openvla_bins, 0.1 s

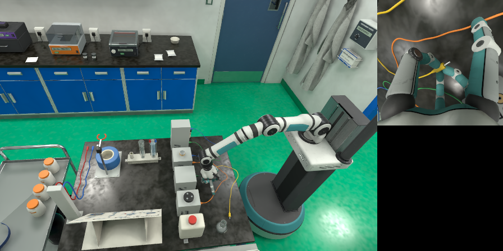R 151 373 1495, 21 73 65, -95 1 30, 10, tips 0 -13 132, 89 -29 145, 8 10 132, -8 10 132, -89 -29 145. Base. Camera 1330, 8 -70 -71

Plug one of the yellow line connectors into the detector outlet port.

128 132 130 128 128 128 0 129 127 129 128 128 128 126 129 127 130 129 128 128 128 128 128 128 128
